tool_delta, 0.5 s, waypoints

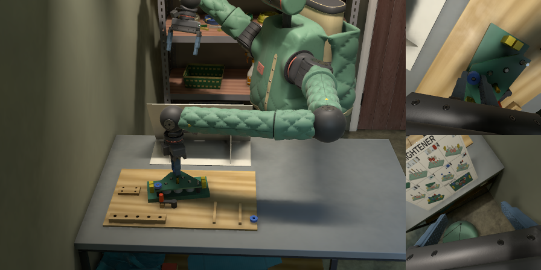R -102 811 1958, -18 90 -39, -91 0 41, 110. L -117 1063 1478, 0 100 0, 36 0 -93, 25. Base. Camera 1140, -1 53 85, 100 2 0

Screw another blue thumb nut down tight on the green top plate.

R500500500 L500499502500500500515 B500500500
